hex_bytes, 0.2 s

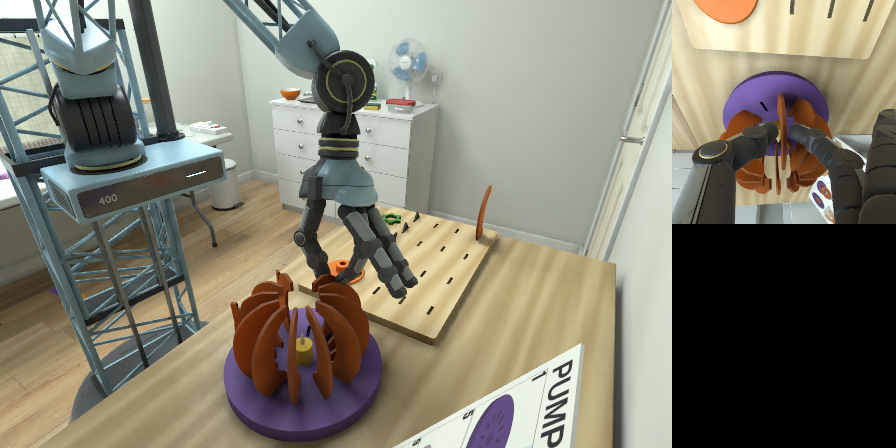R -9 340 503, -6 97 -25, 84 -9 -53, 12, tips 0 -19 175, 30 115 165, 0 16 178, -30 122 159. Camera 475, -1 46 89, 100 1 0

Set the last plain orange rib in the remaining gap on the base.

7FA80B74E800800800EA980080080080080080080080080080080F7F3
